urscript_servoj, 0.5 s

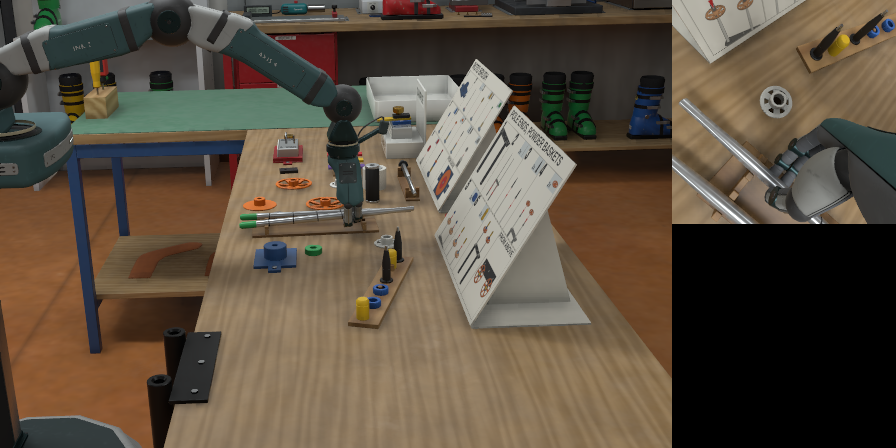R joints -4 67 57 55 92, 713 77 40, -2 60 -80, 3 -80 -60, 8, tips 15 36 124, 24 58 125, 6 59 125. Torso joints 618. Base. Camera 644 -1673 631, 2 94 -33, 100 -3 -2
servoj([-0.0667, 1.1773, 0.9997, 0.9658, 1.5984])
rq_move(234)
set_thumb([0.015, 0.036, 0.124])
set_index([0.024, 0.058, 0.125])
set_middle([0.006, 0.059, 0.125])
set_torso([0.618])
set_base([0.000, 0.000, 0.0000])

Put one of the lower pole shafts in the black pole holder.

servoj([0.0046, 0.9113, 1.2696, 0.9403, 1.5968])
rq_move(255)
set_thumb([0.017, 0.058, 0.115])
set_index([0.022, 0.046, 0.121])
set_middle([0.005, 0.048, 0.120])
set_base([0.000, 0.000, 0.0001])
